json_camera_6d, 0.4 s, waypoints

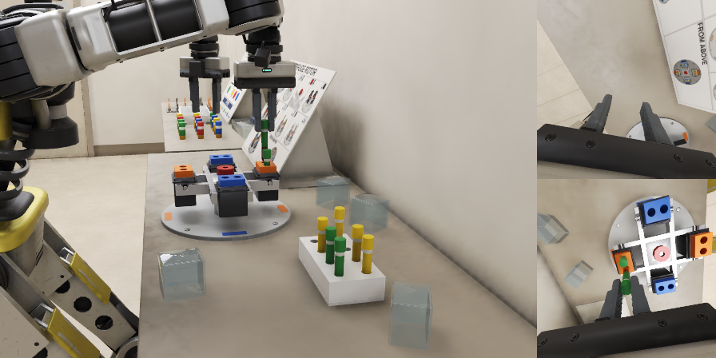R -8 -105 1041, 0 96 28, -98 5 -19, 15. L -151 -171 1292, 0 96 28, 91 11 -39, 46. Base. Camera 367, 0 -96 -28
{"right": {"position": [-0.008, -0.105, 1.041], "rotation": [0.195, 0.271, -0.943, -0.981, 0.052, -0.189], "gripper": 0.015}, "left": {"position": [-0.151, -0.171, 1.292], "rotation": [0.404, -0.251, 0.880, 0.915, 0.112, -0.388], "gripper": 0.046}, "base": [0.000, 0.000, 0.000]}

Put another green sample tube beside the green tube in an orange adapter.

{"right": {"position": [-0.008, -0.073, 1.050], "rotation": [0.195, 0.272, -0.942, -0.981, 0.053, -0.188], "gripper": 0.000}, "left": {"position": [-0.151, -0.171, 1.292], "rotation": [0.404, -0.251, 0.880, 0.915, 0.112, -0.388], "gripper": 0.046}, "base": [0.000, 0.000, 0.000]}
